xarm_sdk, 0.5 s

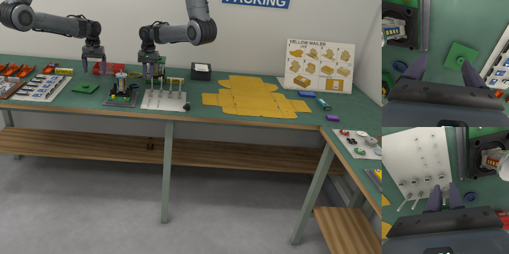R 203 -119 922, 0 -1 -100, -1 100 -1, 21. L 208 145 921, -1 0 -100, 0 100 0, 80. Base. Camera -1240 -282 1501, 86 -5 -51, 0 -100 9
right.set_servo_cartesian([202.8, -118.8, 921.6, -179.7, 0.2, -179.7])
right.set_gripper_position(189)
left.set_servo_cartesian([208.1, 145.2, 921.4, -180.0, -0.3, -180.0])
left.set_gripper_position(722)
base.move(0.0, 0.0, 0.0)

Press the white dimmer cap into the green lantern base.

right.set_servo_cartesian([109.4, -41.3, 905.0, -179.9, -0.1, -179.8])
right.set_gripper_position(0)
left.set_servo_cartesian([338.8, 148.0, 928.3, -180.2, -0.1, -179.9])
left.set_gripper_position(814)
base.move(0.0, 0.1, 0.0)
